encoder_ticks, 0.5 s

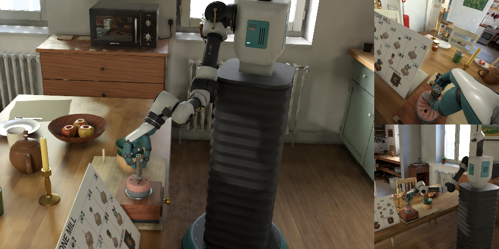R joints 33 -3 65 -26 -62 68, 653 -254 199, 32 19 -93, 57 -82 2, 17, tips 14 29 124, 23 62 125, 6 61 125, -10 43 56, -22 42 51. Torso joints 458. Base. Camera 1764 262 902, -87 -28 -41, -32 95 4
2429,2013,2793,1747,1343,2823,17,14,29,124,23,62,125,6,61,125,-10,43,56,-22,42,51,458,0,0,2048

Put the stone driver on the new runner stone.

2425,2026,2805,1799,1355,2752,2,15,46,119,22,55,122,5,52,121,-10,43,55,-21,42,51,458,0,0,2048
